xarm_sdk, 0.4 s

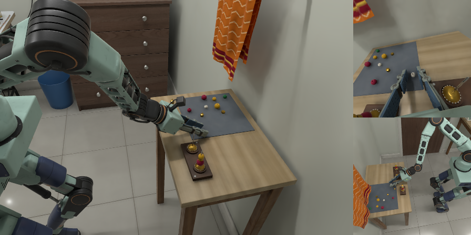R 641 90 28, 80 19 -58, 24 -97 1, 30. Base. Camera 441 -561 653, 13 75 -65, 99 -13 5
arm.set_servo_cartesian([641.3, 89.7, 27.6, 178.6, -54.9, 14.9])
arm.set_gripper_position(184)
base.move(0.0, 0.0, 0.0)

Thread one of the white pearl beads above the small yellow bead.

arm.set_servo_cartesian([641.7, 89.4, 27.2, 178.6, -54.9, 14.8])
arm.set_gripper_position(61)
base.move(0.2, -0.1, 0.0)
